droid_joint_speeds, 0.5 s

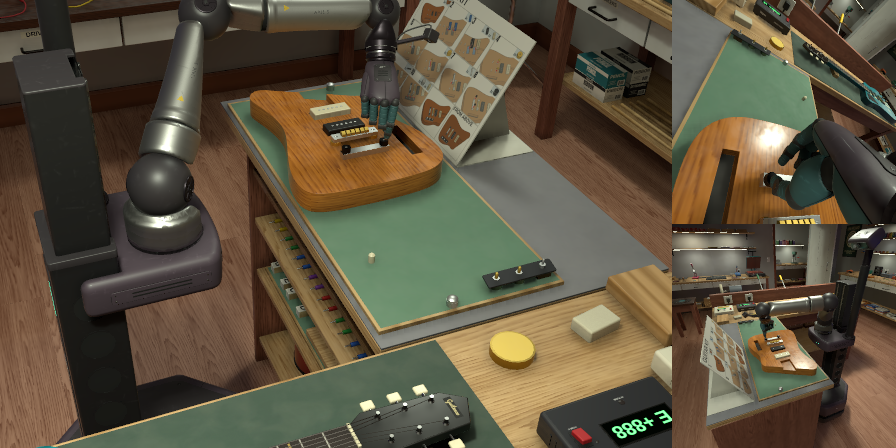R joints -55 53 -73 72 13 95 101, 537 53 962, -1 -1 -100, -38 -93 1, 6, tips 15 31 124, 16 61 124, 6 44 73, -10 40 65, -21 39 59. Torso joints 558. Base. Camera -184 -1321 1831, 33 74 -58, 92 -39 2

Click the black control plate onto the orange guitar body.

[0.16, -0.46, 0.08, 0.57, -0.34, -1.22, -1.12, 0.95, 0.001, -0.014, 0.006, -0.001, 0.016, 0.006, 0.000, 0.000, 0.005, 0.000, -0.001, 0.004, -0.002, 0.001, 0.003, 0.000, 0.000, 0.000, 0.000]
